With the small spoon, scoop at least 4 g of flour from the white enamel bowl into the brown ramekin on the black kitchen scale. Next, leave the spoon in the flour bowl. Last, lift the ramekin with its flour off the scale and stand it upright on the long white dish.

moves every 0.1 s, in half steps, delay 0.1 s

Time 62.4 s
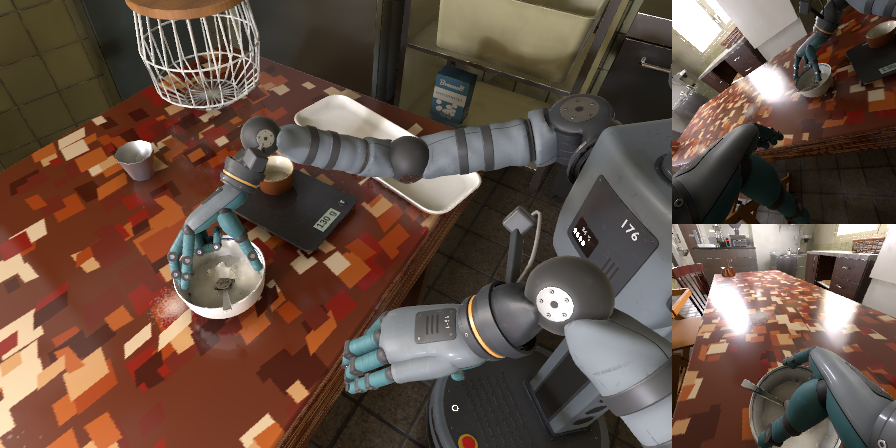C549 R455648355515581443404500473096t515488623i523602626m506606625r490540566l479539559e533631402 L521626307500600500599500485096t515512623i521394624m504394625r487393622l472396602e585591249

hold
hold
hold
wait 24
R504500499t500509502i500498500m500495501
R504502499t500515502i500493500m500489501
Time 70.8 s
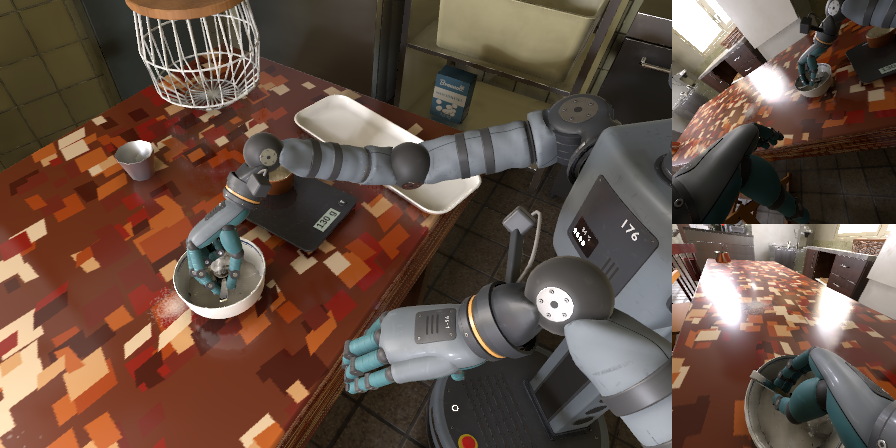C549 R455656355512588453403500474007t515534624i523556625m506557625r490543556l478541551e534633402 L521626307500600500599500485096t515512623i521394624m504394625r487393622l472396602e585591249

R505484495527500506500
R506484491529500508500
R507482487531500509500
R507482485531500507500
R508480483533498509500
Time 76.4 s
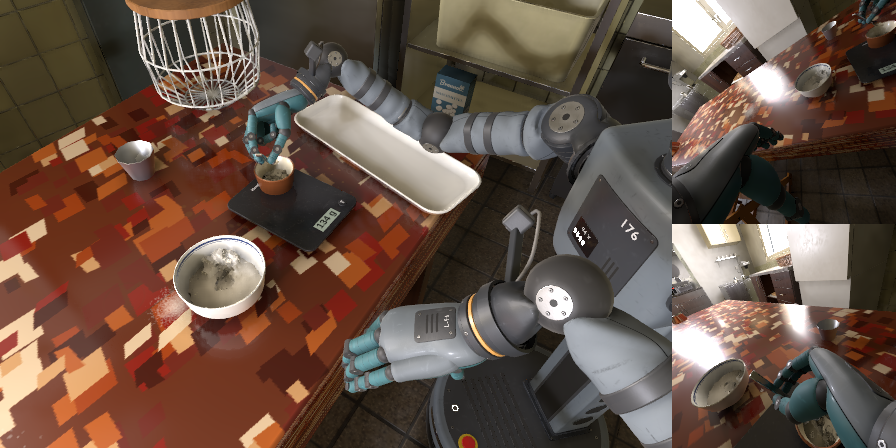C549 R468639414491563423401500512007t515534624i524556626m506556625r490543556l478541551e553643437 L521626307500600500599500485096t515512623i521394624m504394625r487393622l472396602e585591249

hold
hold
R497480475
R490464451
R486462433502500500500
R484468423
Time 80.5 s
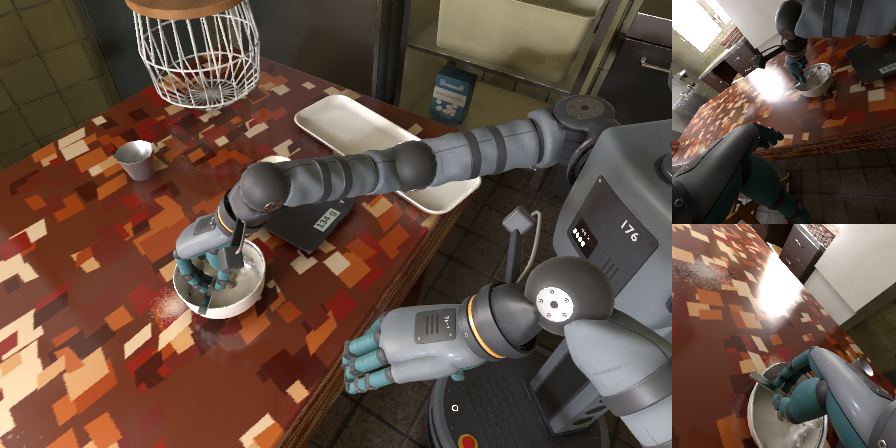C549 R452649350501600498401501513007t516534624i524556626m506556625r490543556l478541551e532620386 L521626307500600500599500485096t515512623i521394624m504394625r487393622l472396602e585591249

R504496499
R505500505500500500500
hold
hold
hold
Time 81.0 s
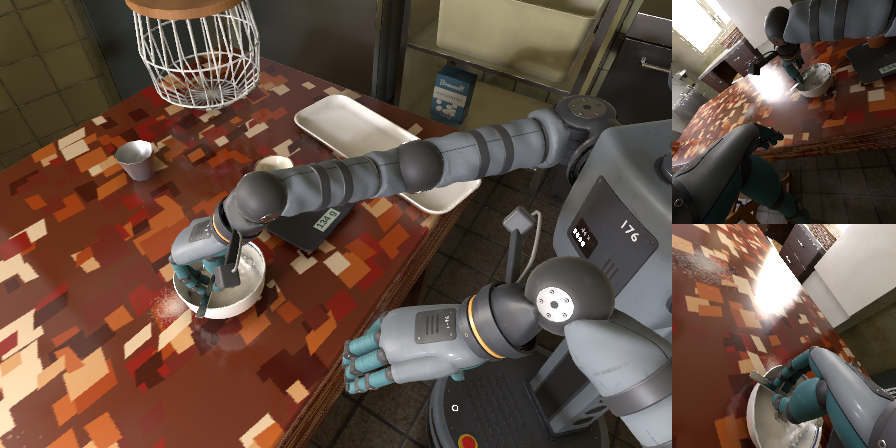C549 R452648350501600504401500512007t516534624i524556626m506556625r490543556l478541551e532615380 L521626307500600500599500485096t515512623i521394624m504394625r487393622l472396602e585591249

hold
R505500505
hold
R505500505
R505500503t500515495
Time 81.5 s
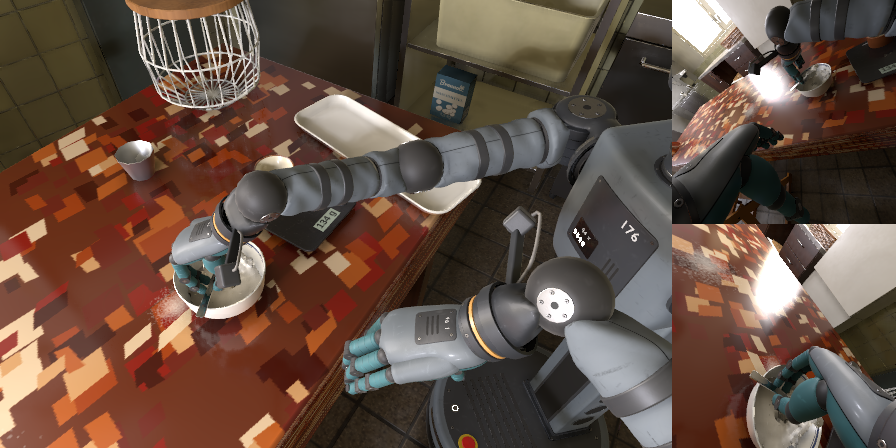C549 R452648350500600504401500512007t516534624i524556626m506556625r490543556l478541551e532615381 L521626307500600500599500485096t515512623i521394624m504394625r487393622l472396602e585591249

hold
hold
R511492525504500499500
R517486551506500499500
R520488566
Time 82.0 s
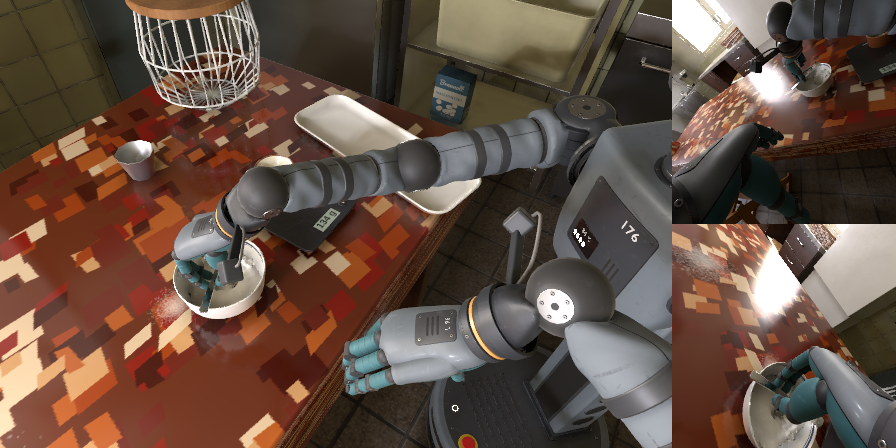C549 R453647353501600506401500512007t515534624i524556626m507556625r490543556l478541551e532616383 L521626306500600500599500485096t515512623i521394624m504394625r487393622l472396602e585591249

R521492570
R522492575
R523492579e503518568
R524496583e507514571
R524498585
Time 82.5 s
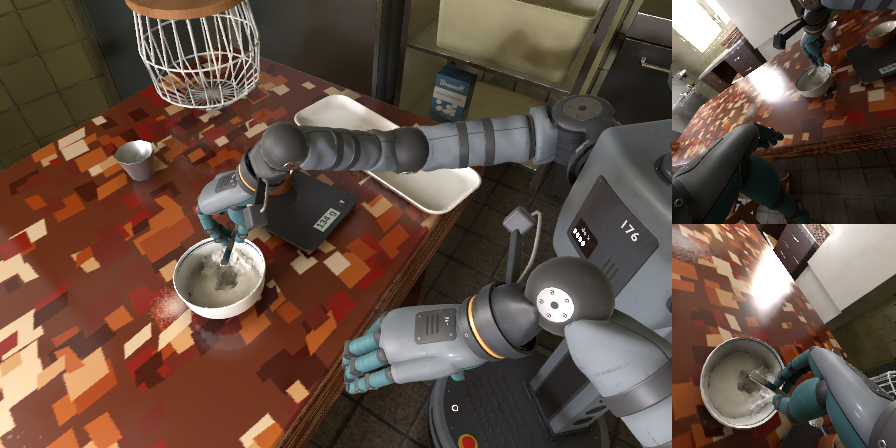C549 R459645373501600507401500512007t515534624i524556626m507556625r490543556l478541551e532625402 L521626307500600500599500485096t515512623i521394624m504394625r487393622l472396602e585591249

R524500585
R522500583
R522502577498500500500
R523502573496500499500
R522502568494500501500
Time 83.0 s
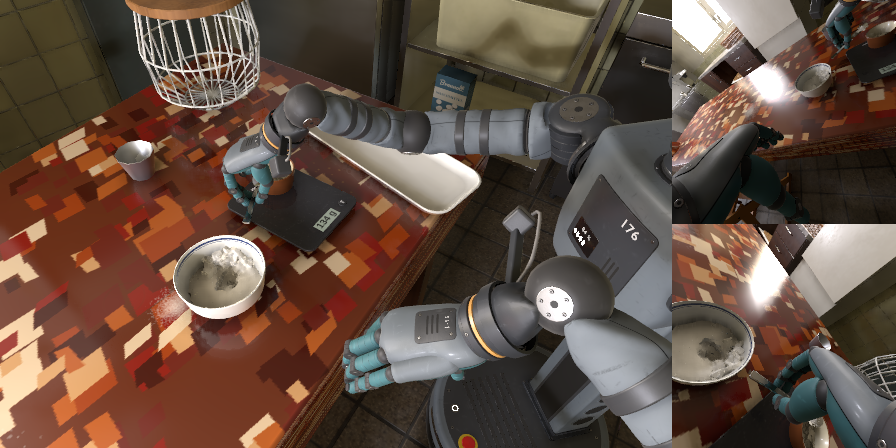C549 R464645396501600505401500512007t515534624i524556626m507556625r490543556l478541551e537630420 L521626307500600500599500485096t515512623i521394624m504394625r487393622l472396602e585591249

R519504562492500500500
R514504546485500501500
R508500528477500503500
R505496515470500504500
R503492507466500505500
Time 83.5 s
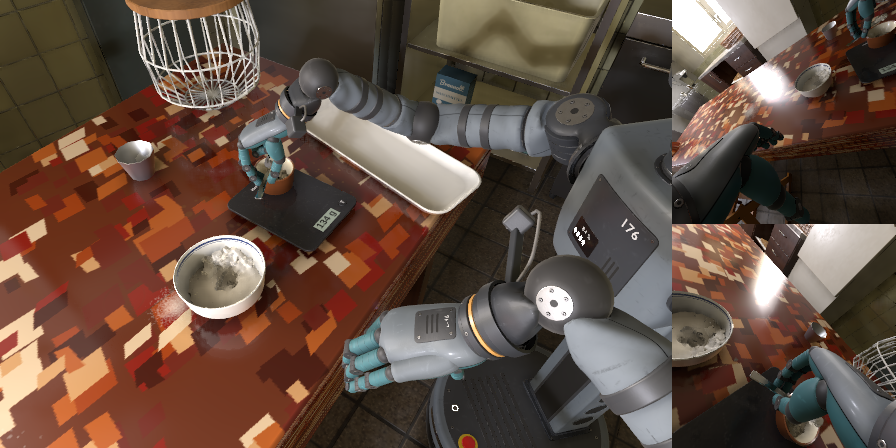C549 R468646408499599490401500512007t515534624i524556626m507556625r490543556l478541551e544633432 L521626307500600500599500485096t515512623i521394624m504394625r487393622l472396602e585591249

R503488503464500504500
R503488505466500505500
R503490507466500505500
R504490511464502504500
R505488513464502504500
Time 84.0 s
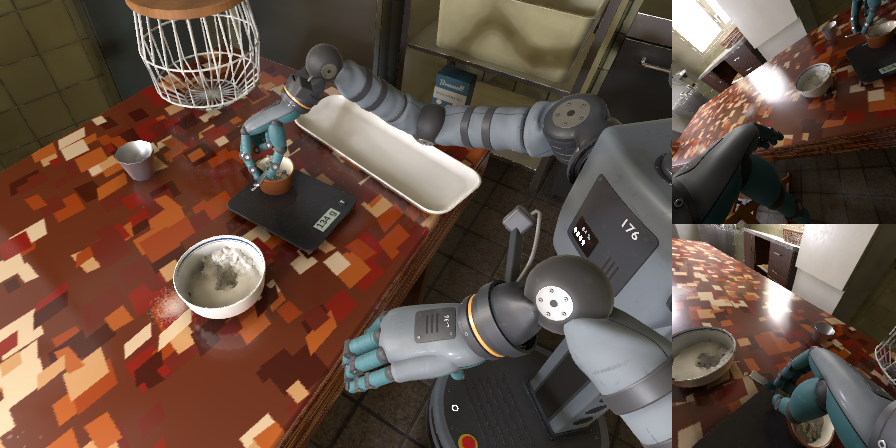C549 R468643409495591458401500512007t515534624i524556626m507556625r490543556l478541551e548637436 L521626307500600500599500485096t515512623i521394624m504394625r487393622l472396602e585591249

R505490515466500505500
R505490515466500505500
R504490517466500505500
R506492518466500505500
R504494517470500504500
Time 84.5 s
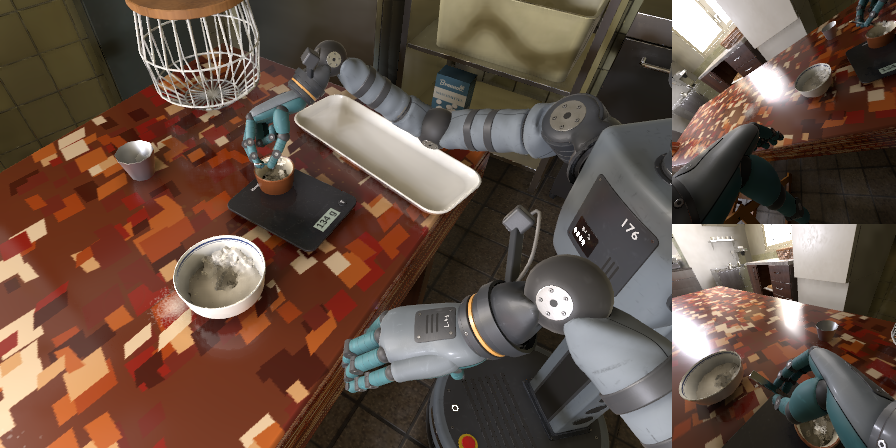C549 R468640412491571430401500513007t515534624i524556626m507556625r490543556l478541551e553641438 L521626307500600500599500485096t515512623i521394624m504394625r487393622l472396602e585591249

R504496509483500502500
hold
R502498498
R502498498
hold
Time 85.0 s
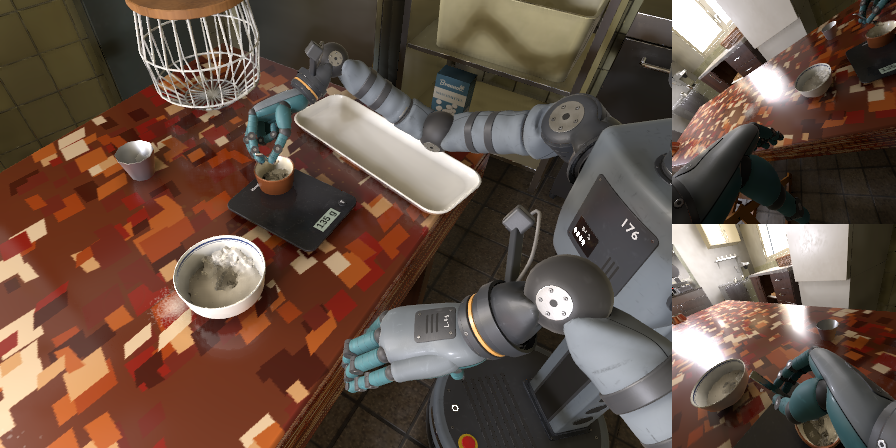C549 R468639414490563423401500513007t515534624i524556626m507556625r490543556l478541551e554643438 L521626307500600500599500485096t515512623i521394624m504394625r487393622l472396602e585591249

hold
R501498496
R501498494
hold
hold
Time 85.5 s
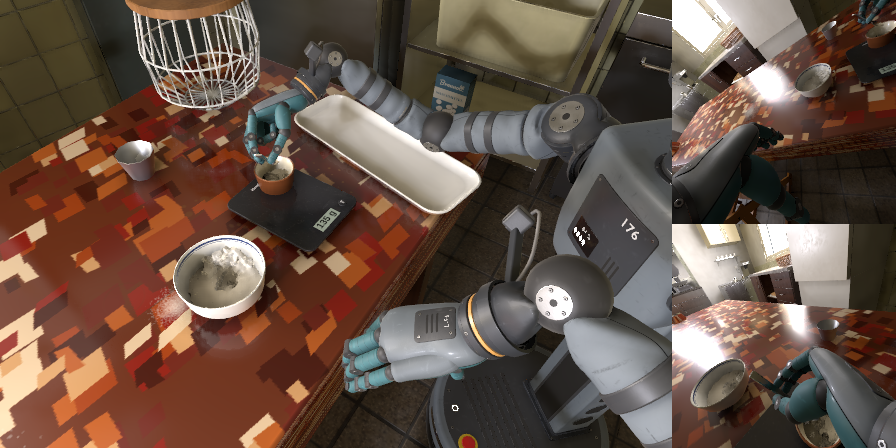C549 R468639414490563423401500513007t515534624i524556626m507556625r490543556l478541551e554643438 L521626307500600500599500485096t515512623i521394624m504394625r487393622l472396602e585591249

R502498498
hold
R501490488
R495472466
R490462443502500500500
R486466427504500499500t502514495
R483472418504500499500
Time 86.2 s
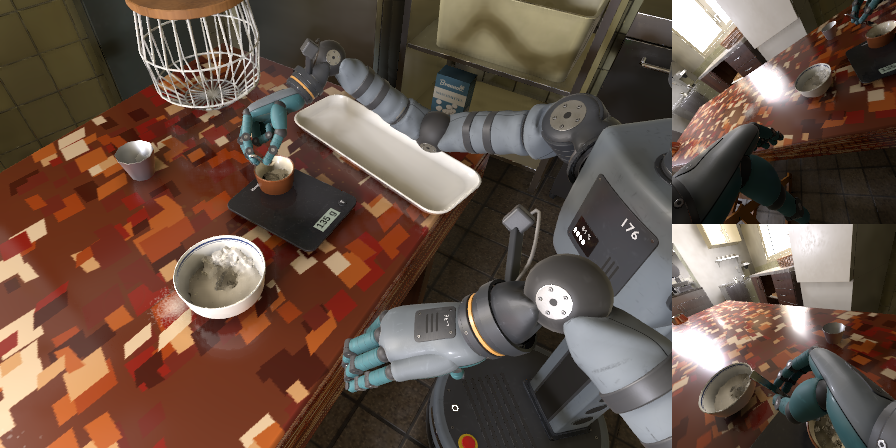C549 R467634407490564423401500513007t515534624i524556626m507556625r490543556l478541551e551641436 L521626307500600500599500485096t515512623i521394624m504394625r487393622l472396602e585591249

R483478412504500501500
R482482408504500501500
R481488403504500501500
R481494401504500501500
R479498401504500499500
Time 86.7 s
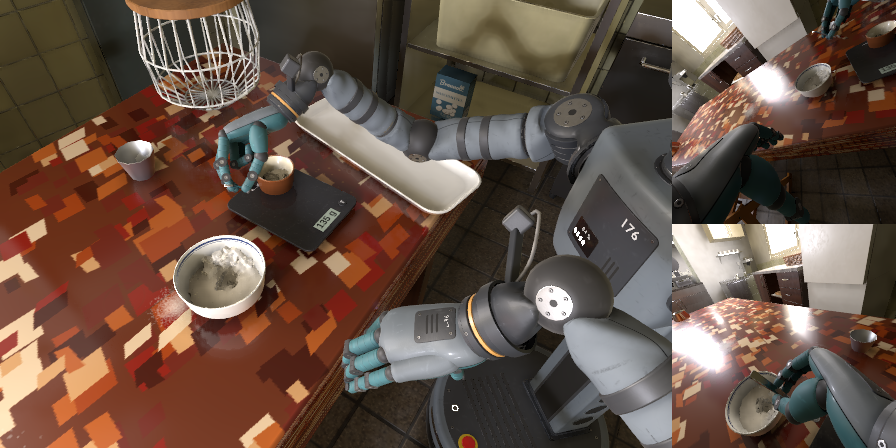C549 R461629382491567426401500512007t516534624i524556626m506556625r490543556l478541551e542639424 L521626307500600500599500485096t515512623i521394624m504394625r487393622l472396602e585591249

R479502401504500499500
R481506403506500501500
R480510405
R482514408504500501500
R484522416504502499500
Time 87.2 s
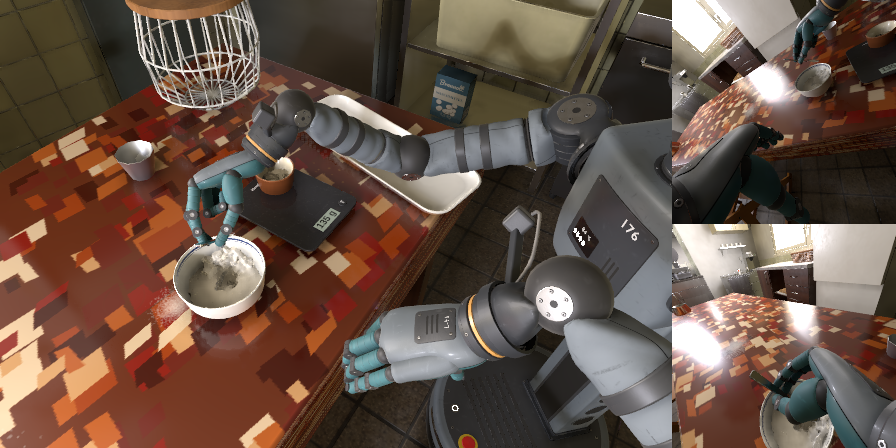C549 R455631355491570429401500512007t516534624i524556626m506556625r490543556l478541551e535635408 L521626307500600500599500485096t515512623i521394624m504394625r487393622l472396602e585591249

R487534431
R492546455502500500500
R499554485504500501500
R504552511504500501500t500514496m499493497
R505544524
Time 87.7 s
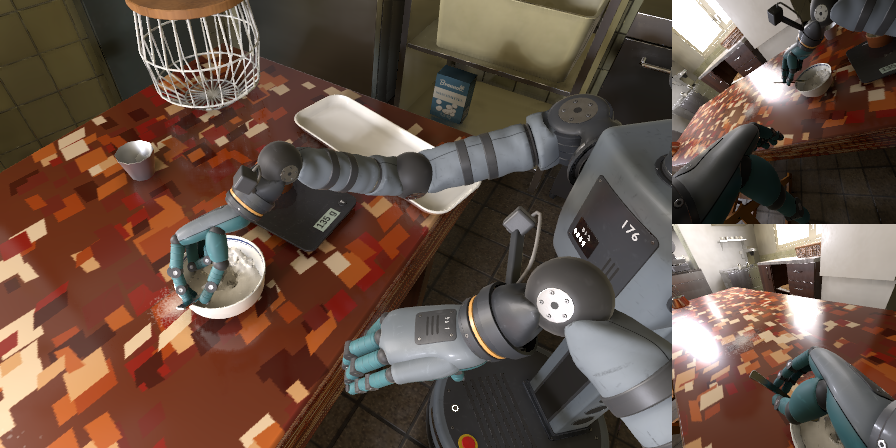C549 R451642340492573432401500512007t516534624i524556626m506556625r490543556l478541551e535636397 L521626306500600500599500485096t515512623i521394624m504394625r487393622l472396602e585591249

R505534526502500498500
R506526526504500499500
R506520526508500500500
R505520522511500498500e499498514
R505518515513500499500
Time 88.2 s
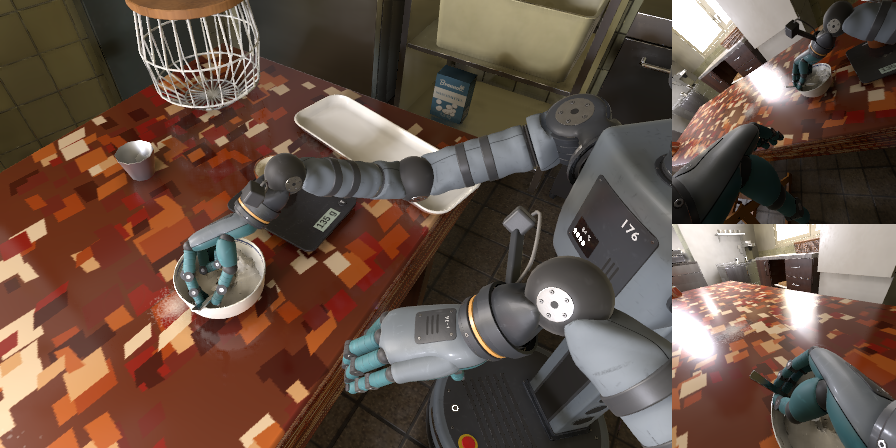C549 R452651346492576435401500512007t515534624i524556626m506556625r490543556l478541551e537641401 L521626307500600500599500485096t515512623i521394624m504394625r487393622l472396602e585591249

R503520513517500498500
R503516507515500497500
R502504502
hold
hold
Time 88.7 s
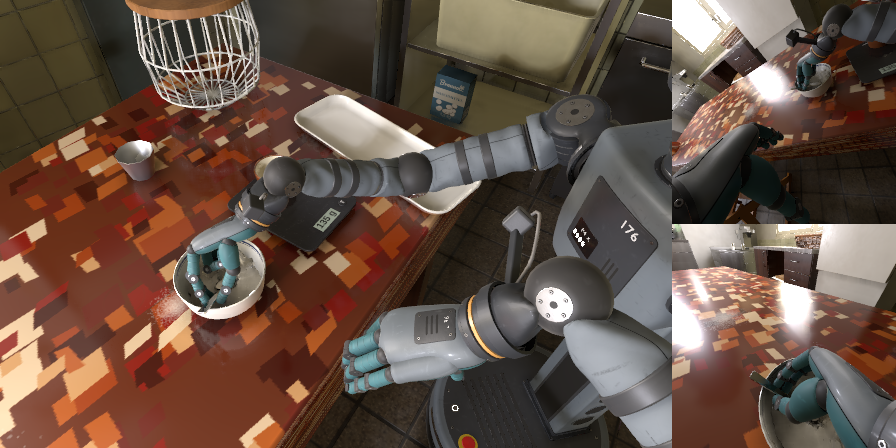C549 R452656349493583444401500512007t515534624i524556625m506556625r490543556l478541551e536640403 L521626307500600500599500485096t515512623i521394624m504394625r487393622l472396602e585592249

hold
hold
R502498502
hold
R503498503
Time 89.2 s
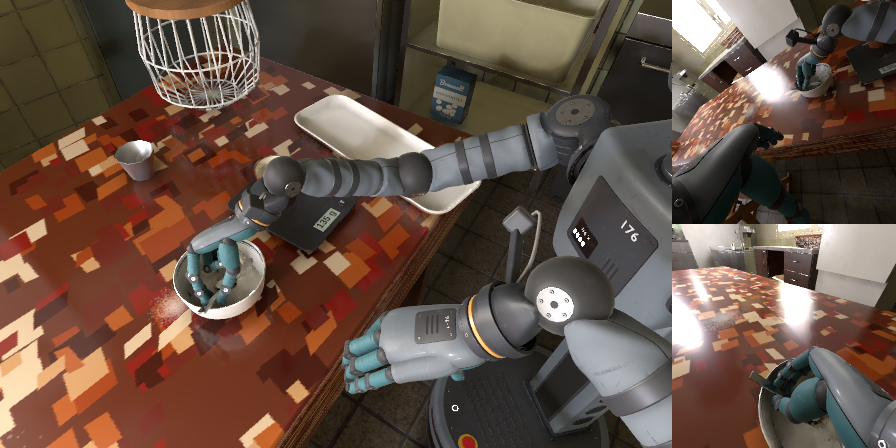C549 R452656349493583444401500512007t515534624i524556625m506556625r490543556l478541551e536640403 L521626307500600500599500485096t515512623i521394624m504394625r487393622l472396602e585592249

R503498503
hold
hold
hold
hold
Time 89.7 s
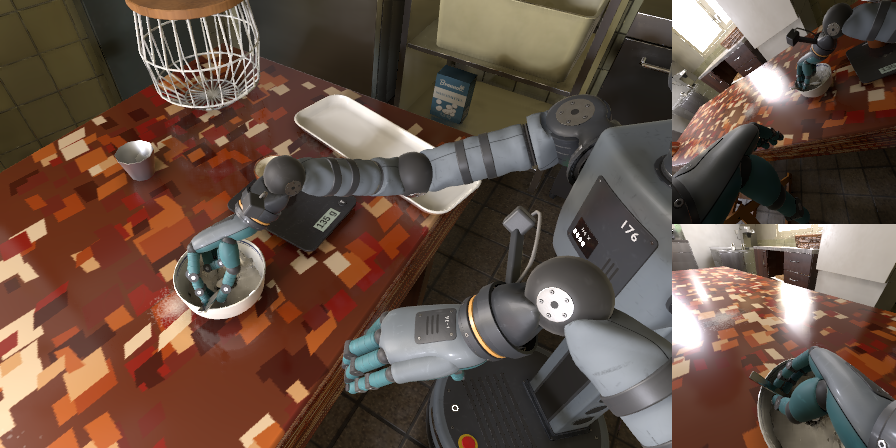C549 R452655350493583444401500512007t515534624i524556625m506556625r490543556l478541551e536640403 L521626307500600500599500485096t515512623i521394624m504394625r487393622l472396602e585592249

hold
hold
hold
hold
Rt501510497i499495498m500496498
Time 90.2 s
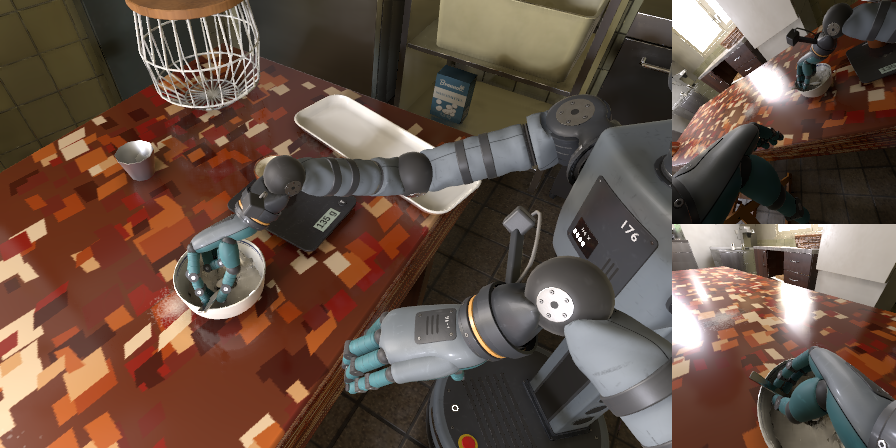C549 R452655350493583444401500512007t515534624i524556625m506556625r490543556l478541551e536640403 L521626307500600500599500485096t515512623i521394624m504394625r487393622l472396602e585592249

Rt500502500i500499500m500499500
Rt500499500i500501500m500501500
Rt500499500i500502500m500501500
Rt500498500i500502500m500502500
Rt500498500i500503500m500503500
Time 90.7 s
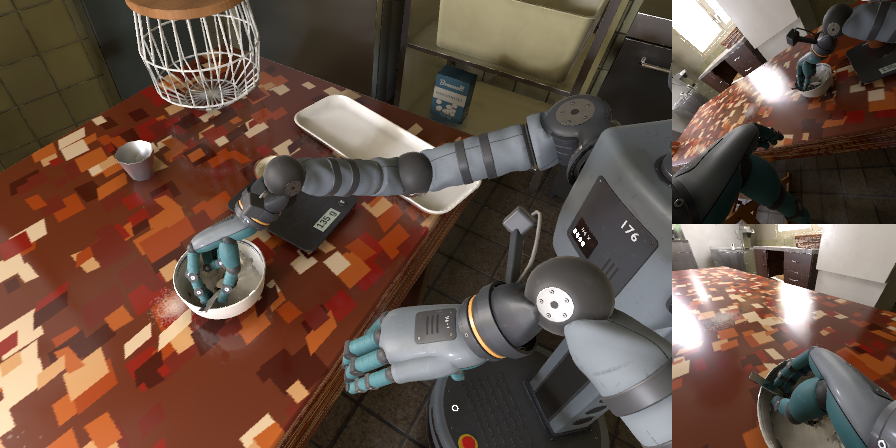C549 R452655350493583444401500512011t515532625i524558626m506558626r490543556l478541551e536640403 L521626307500600500599500485096t515512623i521394624m504394625r487393622l472396602e585592249

Rt500494500i500508500m500508500r500499502l500499502
Ri500508500m500508500r500496503l500499504
Rt500497500r500499505l500499503
Rr500499503l501499505
Rr500500502l501499504
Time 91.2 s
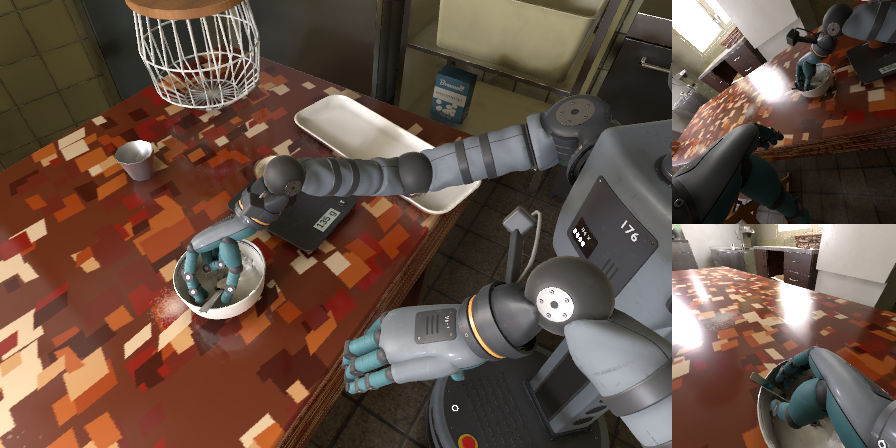C549 R452655350493583444401500512025t515526625i524566626m506566626r490540559l478540554e536640403 L521626307500600500599500485096t515512623i521394624m504394625r487393622l472396602e585592249

Rr500501504l501499504
Rr500501504l500500502
hold
Rr500499502
hold
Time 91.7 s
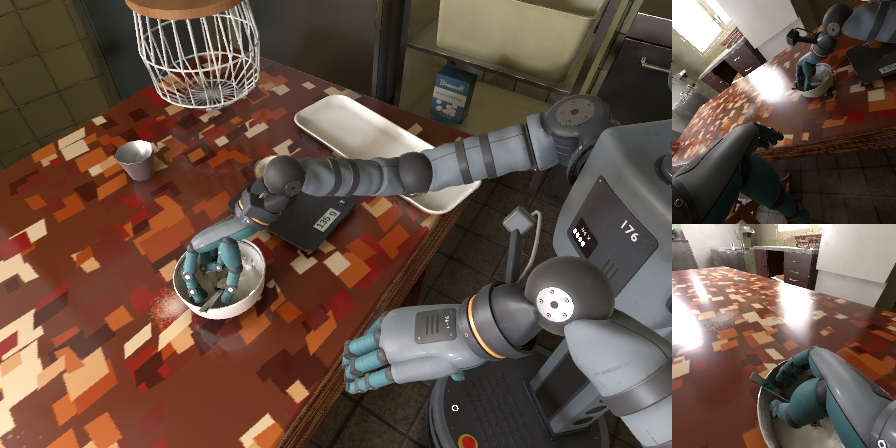C549 R452655350493583444401500512026t515526625i524567626m506567626r490542565l478539559e536640403 L521626307500600500599500485096t515512623i521394624m504394625r487393622l472396602e585592249

R503492503
R504474511
R503456521
R508452530
R510456539502500500500
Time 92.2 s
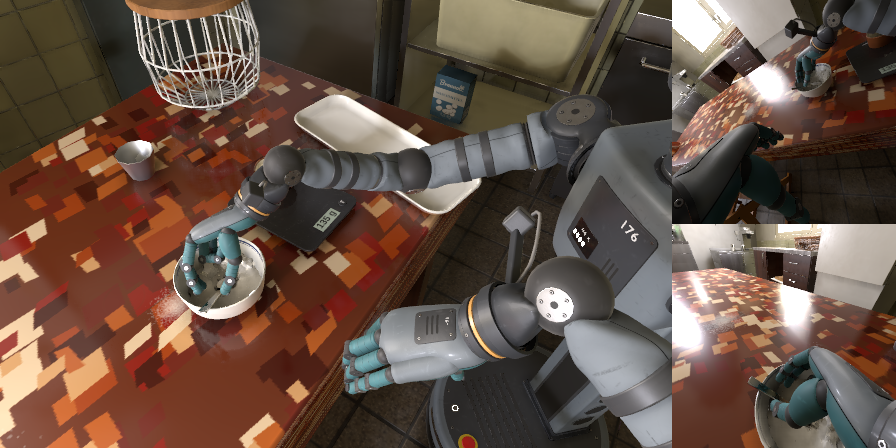C549 R452650352493583444401500512026t515526625i524567626m506567626r490540566l478539559e536638404 L521626307500600500599500485096t515512623i521394624m504394625r487393622l472396602e585592249

R510464547506502499500
R513470554509502498500
R518474559513502497500
R519476564515502497500
R520480568519504496500
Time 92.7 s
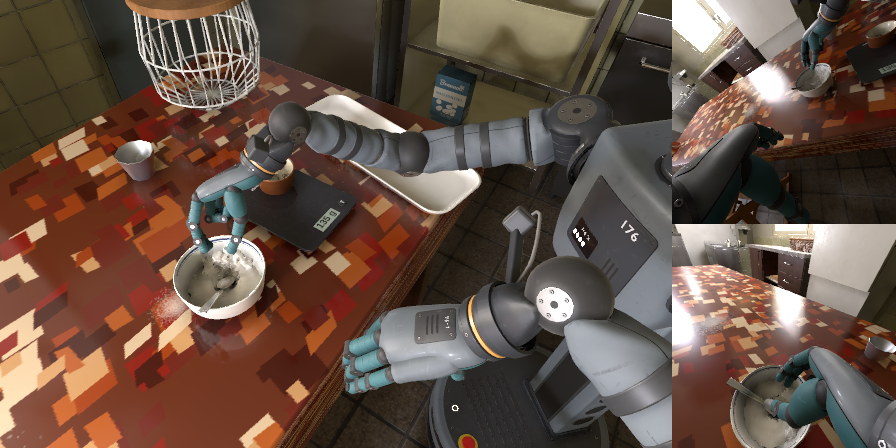C549 R455641366493586450401500514026t515526625i524567626m506567626r490540566l478539559e535634412 L521626307500600500599500485096t515512623i521394624m504394625r487393622l472396602e585592249

R521482570521504497500
R520484574521504497500
R522490577524504495500
R523496581524504495500
R523500581522504495500
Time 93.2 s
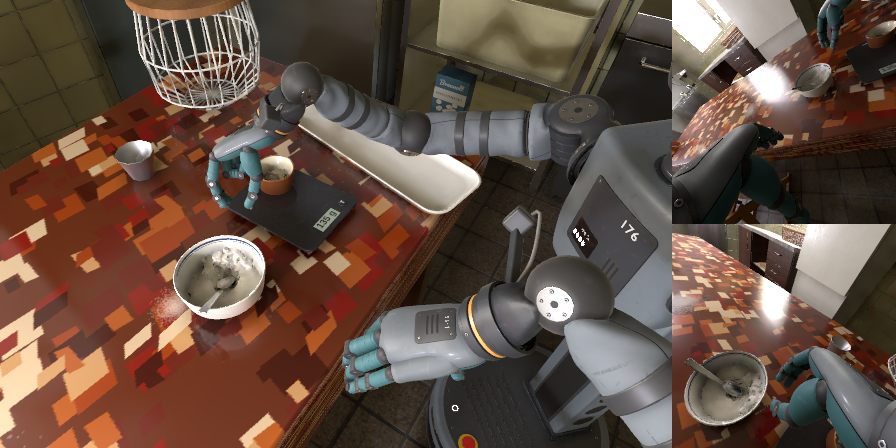C549 R460637386495595468402501518026t515526625i524567626m506567626r490540566l478539559e537630421 L521626307500600500599500485096t515512623i521394624m504394625r487393622l472396602e585592249

R521506579520504494500
R520512574519504496500
R521516572519504498500
R519518570519504496500
R518520566517504496500e522498531
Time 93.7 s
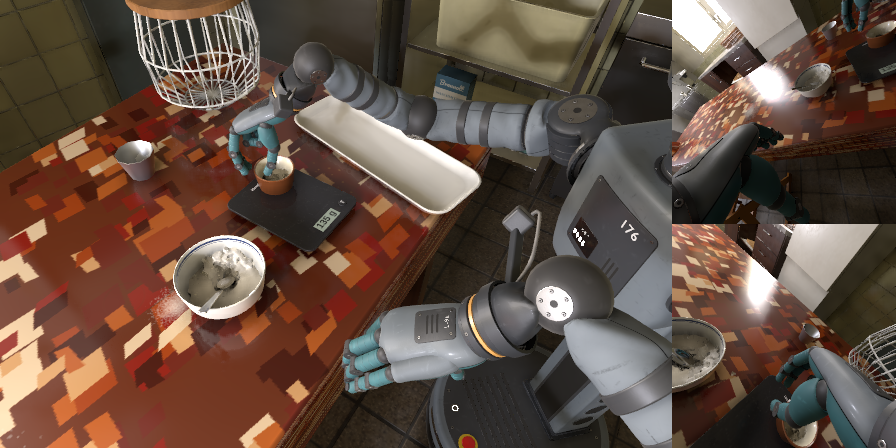C549 R466640409497599487402500522026t515526625i524567626m506567626r490540566l478539559e542629431 L521626307500600500599500485096t515512623i521394624m504394625r487393622l472396602e585592249

R516522559515502497500
R512518546513502499500
R510512529509502498500
R507506514
hold
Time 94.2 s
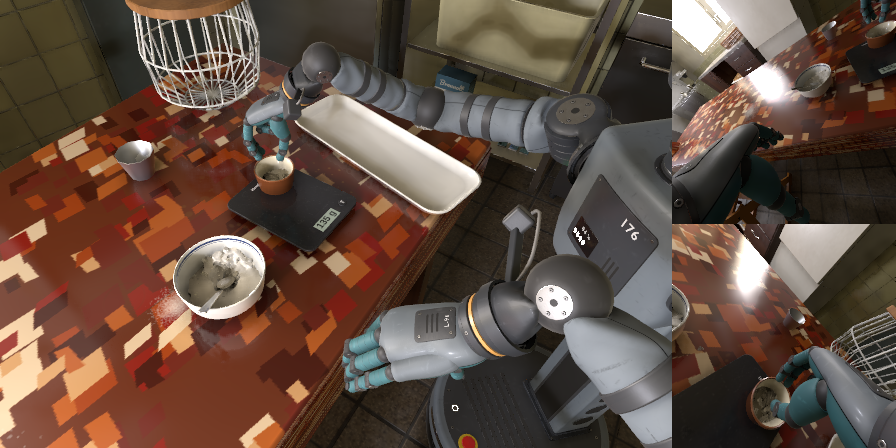C549 R469645424500600500403500524026t515526625i524567626m506567626r490540566l478539559e547629439 L521626307500600500599500485096t515512623i521394624m504394625r487393622l472396602e585591249

R502498498
hold
hold
hold
R503498497
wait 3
R502500498t500498500i500504500m500501499
Rt500488502i500514502m500509501r500497507l501499503
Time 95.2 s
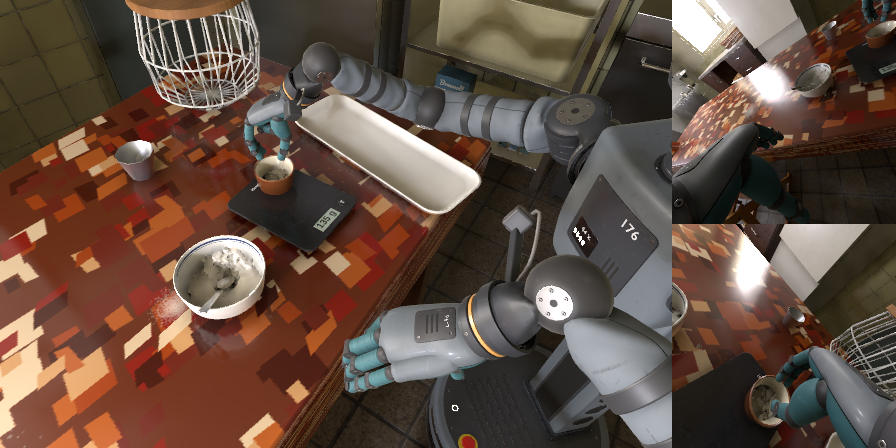C549 R469645424501600500403500524026t515526625i524567626m506567626r490540566l478539559e547629439 L521626307500600500599500485096t515512623i521394624m504394625r487393622l472396602e585591249

Rt500475501i499527501m500522502r499504532l502496516
R502498498t500468499i497529499m499527502r497535553l498514541
Rt500473497i497524497m498528499r495563545l493549544
Rm498519497r498558522l492563525
Rr502529503l494546502
